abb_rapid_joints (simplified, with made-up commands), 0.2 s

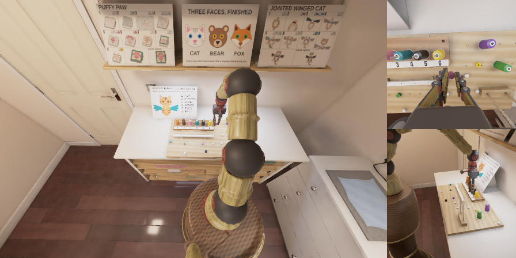R joints 35 25 29 84 0 43 -4, 533 -351 1008, -1 0 -100, -51 -86 0, 18. Torso joints 328. Base. Camera 43 149 1812, 52 -30 -80, -50 -87 0
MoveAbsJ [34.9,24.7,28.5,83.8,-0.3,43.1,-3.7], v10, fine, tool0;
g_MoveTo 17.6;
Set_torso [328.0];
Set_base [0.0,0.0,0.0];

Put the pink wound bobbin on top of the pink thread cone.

MoveAbsJ [30.3,25.7,27.5,82.0,0.4,44.9,0.4], v300, fine, tool0;
g_MoveTo 0.0;
Set_base [0.1,-0.1,0.0];
